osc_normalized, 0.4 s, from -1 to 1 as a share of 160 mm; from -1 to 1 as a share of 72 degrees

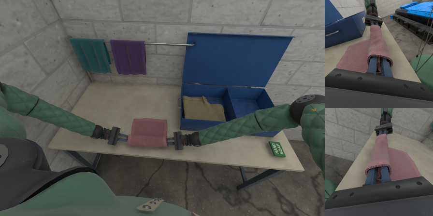R 527 165 50, -25 92 -30, 80 37 48, 13. L 468 382 49, 26 -92 -29, -87 -9 -48, 13. Base. Head 20 49. Camera 137 33 859, 61 22 -76, 34 -94 0

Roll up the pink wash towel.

[0.044, -0.152, 0.049, 0.000, 0.000, 0.000, 0.77, -0.043, 0.152, 0.050, 0.000, 0.000, 0.000, 0.77, 0.000, 0.000, 0.000, 0.000, 0.000]
